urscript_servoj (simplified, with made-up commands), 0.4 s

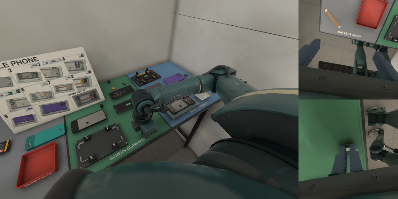R joints 67 48 -87 129 -111 89 -12, 321 -155 19, 0 0 -100, -100 -4 0, 8. L joints 106 72 -78 116 -72 112 -132, 356 326 273, 0 0 -100, 0 -100 0, 110. Torso joints 404. Base. Head -32 45. Camera 99 -43 482, 60 -37 -71, -53 -85 0
right: servoj([1.1639, 0.8450, -1.5108, 2.2558, -1.9350, 1.5530, -0.2078])
right: rq_move(236)
left: servoj([1.8514, 1.2613, -1.3562, 2.0309, -1.2626, 1.9572, -2.3014])
left: rq_move(0)
set_torso([0.404])
set_base([0.000, 0.000, 0.0000])
set_head([-0.5549, 0.7842])

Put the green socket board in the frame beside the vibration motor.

right: servoj([1.2527, 0.9543, -1.4119, 2.2987, -1.7758, 1.6166, -0.2800])
right: rq_move(239)
left: servoj([1.8521, 1.2598, -1.3560, 2.0315, -1.2619, 1.9577, -2.2992])
set_base([0.000, 0.000, -0.0001])
set_head([-0.5521, 0.7840])
